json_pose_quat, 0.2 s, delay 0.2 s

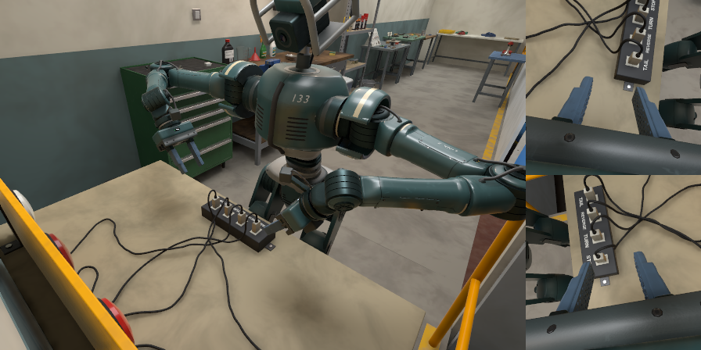R 322 -157 187, 0 64 -77, 100 1 1, 50. L 327 159 160, -1 -65 -76, -100 0 0, 50. Base. Camera 753 439 611, -67 -52 -53, -63 77 4
{"right": {"position": [0.322, -0.157, 0.187], "rotation": [0.239, -0.662, -0.668, -0.241], "gripper": 0.050}, "left": {"position": [0.327, 0.159, 0.160], "rotation": [0.245, 0.663, -0.665, 0.241], "gripper": 0.050}, "base": [0.000, 0.000, 0.000]}

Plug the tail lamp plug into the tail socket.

{"done": true}
